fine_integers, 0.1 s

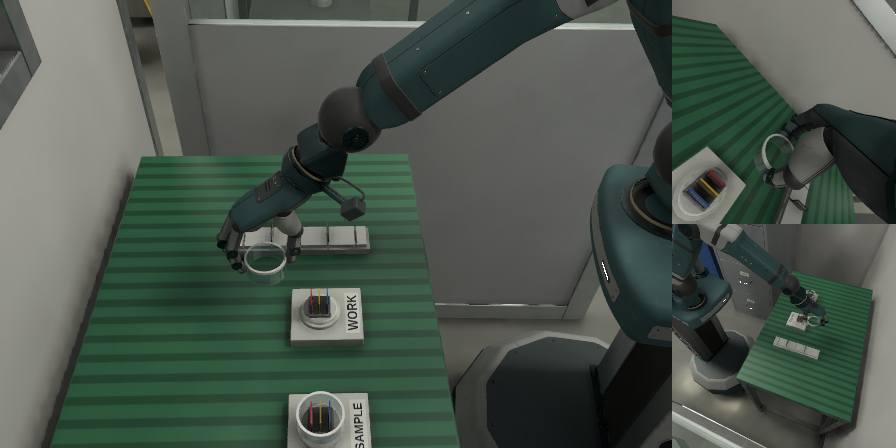R 631 194 95, 1 0 -100, 95 30 1, 49, tips 15 14 124, 25 78 125, 6 77 125. Base. Camera 455 721 713, 10 -70 -71, -99 -16 1
63120,19418,9483,18542,25267,116,4878,1532,1388,12436,2474,7793,12522,625,7739,12499,0,0,0

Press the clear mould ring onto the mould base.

58282,20977,9379,17903,25793,24,3392,1745,4347,11746,2286,6146,12242,590,6276,12113,-1,0,0
